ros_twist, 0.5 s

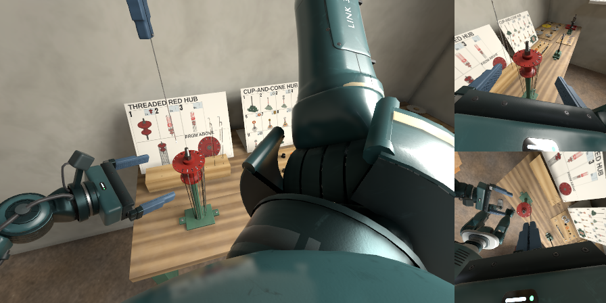R 428 -317 579, -2 -2 -100, 48 -88 1, 1. L 373 -209 314, -17 -92 -34, -94 25 -21, 110. Base. Head -55 43. Camera 76 -68 659, 42 -60 -68, -82 -57 0

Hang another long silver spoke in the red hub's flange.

right_twist: {linear: {x: -0.105, y: 0.119, z: -0.004}, angular: {x: -0.03, y: 0.01, z: 1.68}}
right_gripper: {position: 0.000}
left_twist: {linear: {x: 0.000, y: 0.000, z: 0.000}, angular: {x: 0.00, y: 0.00, z: 0.00}}
left_gripper: {position: 0.110}
cmd_vel: {linear: {x: 0.000, y: 0.000}, angular: {z: 0.000}}
head: {pan: 0.00, tilt: 0.00}
